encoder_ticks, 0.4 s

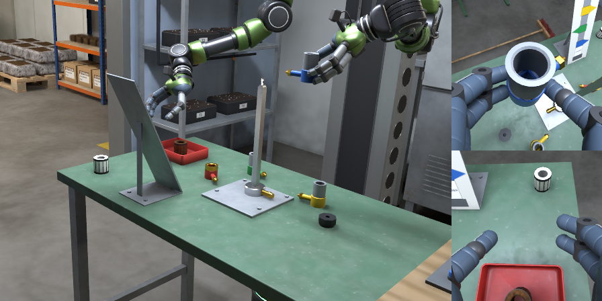R joints 35 3 68 62 -80 13, 547 -347 150, 75 8 -65, 10 -99 0, 61, tips 0 -40 145, 12 39 146, -12 38 146. L joints 19 1 107 63 -104 41, 557 195 364, 66 -38 -64, -50 -86 0, 31, tips 0 24 145, 12 -24 146, -12 -24 146. Torso joints 793. Base. Camera 1544 848 563, -70 -64 -32, -69 73 5
2446,2085,2822,2748,1142,2198,61,0,-40,145,12,39,146,-12,38,146,2259,2060,3261,2764,866,2514,31,0,24,145,12,-24,146,-12,-24,146,793,0,0,2048

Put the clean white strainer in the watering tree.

2382,2185,2814,2753,1189,2324,61,0,-40,145,12,39,146,-12,39,146,2259,2060,3262,2765,865,2514,17,0,13,142,12,-15,144,-12,-13,143,793,0,0,2048
